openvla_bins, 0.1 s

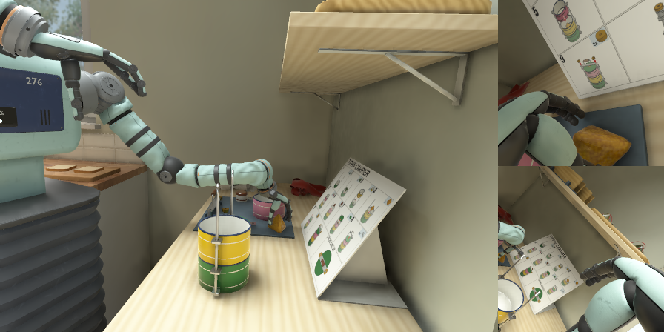R -221 -102 440, 34 87 36, 83 -45 32, 81, tips 13 -10 103, 20 89 104, 5 90 105. L 105 188 958, -5 98 19, -80 7 -60, 66, tips 13 0 104, 20 -79 105, 5 -79 105. Base. Camera 1259, 4 -98 -19

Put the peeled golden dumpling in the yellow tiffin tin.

128 128 128 128 128 128 255 128 128 128 128 128 128 128 128 128 128 132 129 128 128 128 209 128 128 128 128 128 128 128 128 128 128 128 128
